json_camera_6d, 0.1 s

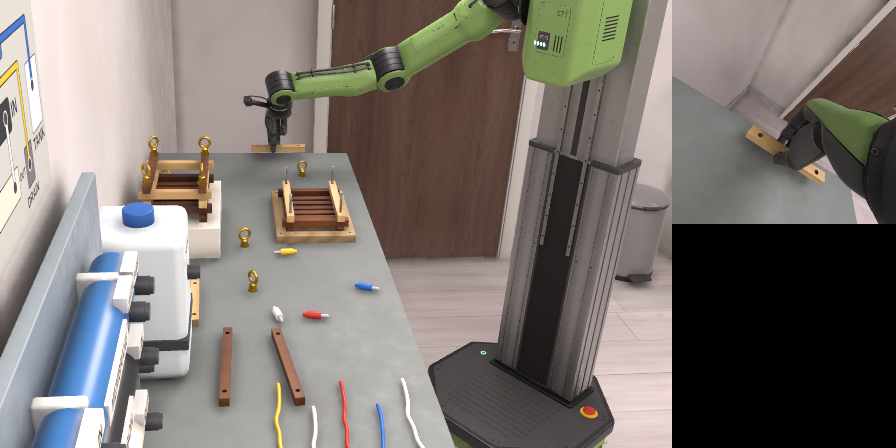R -170 -214 2151, -4 89 46, -9 -46 88, 12, tips 15 34 125, 21 61 127, 3 60 126, -10 40 66. Base. Camera 784, 5 -90 -43
{"arm": {"position": [-0.170, -0.214, 2.151], "rotation": [-0.995, 0.009, -0.097, -0.090, -0.459, 0.884], "gripper": 0.012, "thumb": [0.015, 0.034, 0.125], "index": [0.021, 0.061, 0.127], "middle": [0.003, 0.060, 0.126], "ring": [-0.010, 0.040, 0.066]}, "base": [0.000, 0.000, 0.000]}

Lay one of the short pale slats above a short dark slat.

{"arm": {"position": [-0.171, -0.254, 2.136], "rotation": [-0.999, -0.008, -0.047, -0.038, -0.475, 0.879], "gripper": 0.000, "thumb": [0.015, 0.042, 0.123], "index": [0.020, 0.057, 0.125], "middle": [0.004, 0.055, 0.124], "ring": [-0.010, 0.040, 0.065]}, "base": [0.000, 0.000, 0.000]}
